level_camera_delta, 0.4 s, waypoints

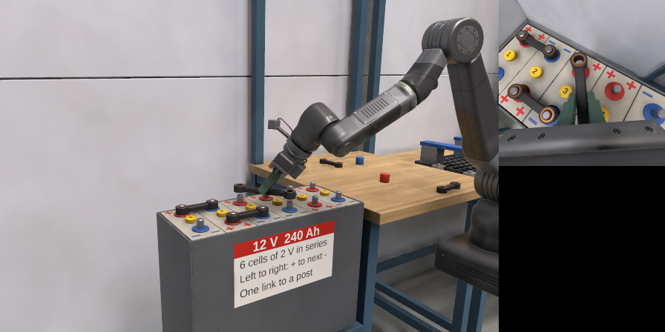R 42 304 1023, -56 80 23, 37 0 93, 17. Base. Camera 1236, 0 23 97, 100 0 0

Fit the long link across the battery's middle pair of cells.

R500527500499501500483 B500500500
